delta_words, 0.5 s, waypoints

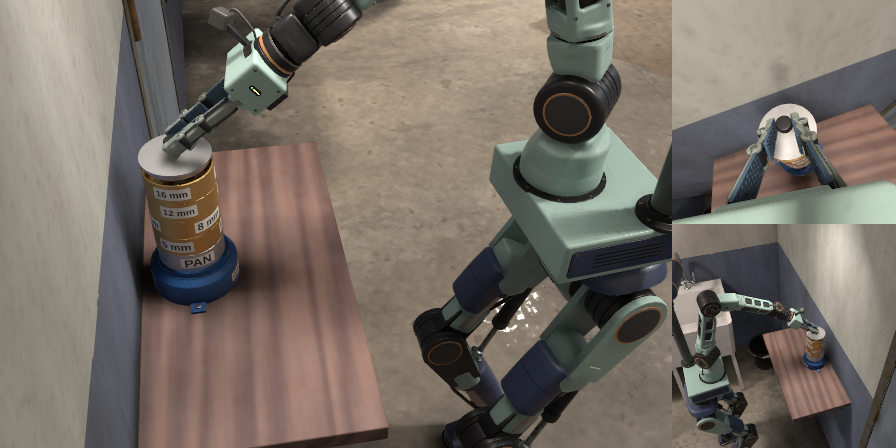R -223 620 882, -75 65 -4, -6 0 100, 26. Camera 1748, 0 67 75, 100 0 0

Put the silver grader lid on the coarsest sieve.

R down 17 away 1 close 26
